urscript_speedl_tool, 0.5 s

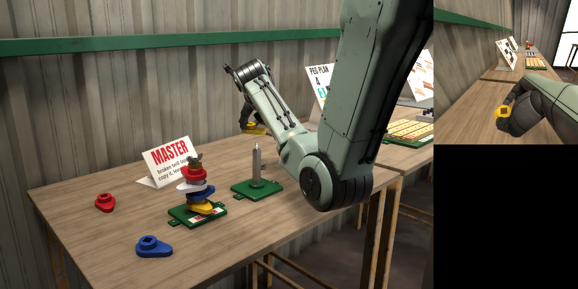R 96 276 1052, -33 79 52, 82 -3 57, 17, tips 20 32 148, 21 81 150, 8 54 75, -14 52 68. Base. Camera 427, -1 31 95, 100 3 0

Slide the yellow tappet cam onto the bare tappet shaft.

speedl(in_tool([-0.123, -0.117, -0.184, -0.20, -0.01, 0.28]), a=5)
rq_move(249)
set_thumb([0.000, 0.000, 0.000])
set_index([0.000, 0.000, 0.000])
set_middle([0.000, 0.000, 0.000])
set_ring([0.000, 0.000, 0.000])
set_base([0.000, 0.000, 0.000])
